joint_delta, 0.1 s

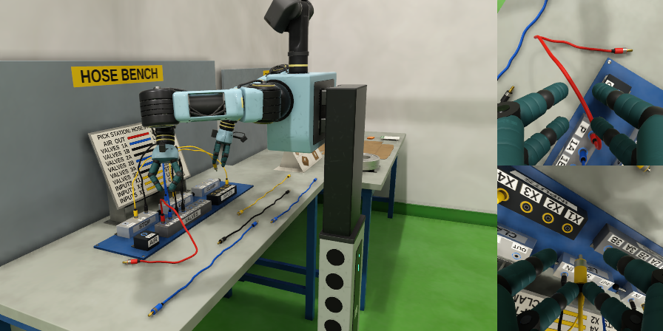R joints 108 48 -121 123 79 -57 -44, 431 -129 195, 22 15 -97, -52 85 1, 40, tips 19 -28 131, 19 29 131, -19 10 132, -19 -9 132. L joints 93 50 -104 110 87 -101 -89, 401 261 204, -18 34 -92, 86 51 1, 20, tips 19 18 131, 19 -18 131, -19 -18 131, -19 18 131. Torso joints 833. Base. Camera -347 1206 574, 42 -87 -25, -90 -43 -2

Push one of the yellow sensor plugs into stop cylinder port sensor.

R459520469520355545616499t500500500i500500500m500484493r500516492 L536419418537504420506501t500500500i500500500m500499500r500501500 T501 B500500500
